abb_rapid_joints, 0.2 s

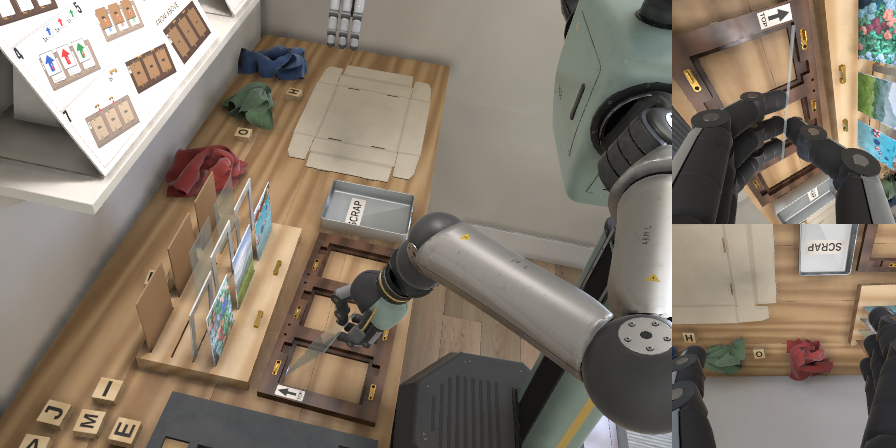R joints 142 36 -134 100 -75 38 52, 529 -278 408, 0 0 -100, 0 100 0, 126, tips 0 -75 145, 23 74 147, 0 74 147, -23 74 147. L joints 107 80 -127 137 -50 -24 -68, 428 288 167, 39 -17 -90, 82 -38 43, 0, tips 0 9 144, 23 -6 147, 0 -6 146, -23 -6 146. Torso joints 790. Base. Camera 414 912 963, 6 -73 -68, -99 -15 8
T_ROB_R: MoveAbsJ [141.9,36.1,-134.3,99.7,-75.0,37.5,52.4], vmax, fine, tool0;
T_ROB_R: g_MoveTo 126.1;
T_ROB_R: Set_thumb [0.0,-75.3,145.1];
T_ROB_R: Set_index [23.0,73.6,146.7];
T_ROB_R: Set_middle [0.0,73.6,146.7];
T_ROB_R: Set_ring [-23.0,73.6,146.7];
T_ROB_L: MoveAbsJ [106.6,79.5,-126.6,136.6,-49.8,-24.1,-67.8], vmax, fine, tool0;
T_ROB_L: g_MoveTo 0.0;
T_ROB_L: Set_thumb [0.0,8.8,143.8];
T_ROB_L: Set_index [23.0,-6.2,146.5];
T_ROB_L: Set_middle [0.0,-6.0,146.3];
T_ROB_L: Set_ring [-23.0,-5.7,146.2];
Set_torso [789.6];
Set_base [0.0,0.0,0.0];

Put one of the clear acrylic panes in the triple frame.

T_ROB_R: MoveAbsJ [142.1,36.0,-134.4,99.7,-75.0,37.7,52.4], vmax, fine, tool0;
T_ROB_L: MoveAbsJ [100.4,78.8,-122.8,135.2,-48.2,-25.7,-69.3], vmax, fine, tool0;
T_ROB_L: Set_thumb [0.0,-2.4,138.4];
T_ROB_L: Set_index [23.0,1.8,142.5];
T_ROB_L: Set_middle [0.0,1.2,143.4];
T_ROB_L: Set_ring [-23.0,1.3,143.4];
Set_base [-0.1,-0.1,0.0];
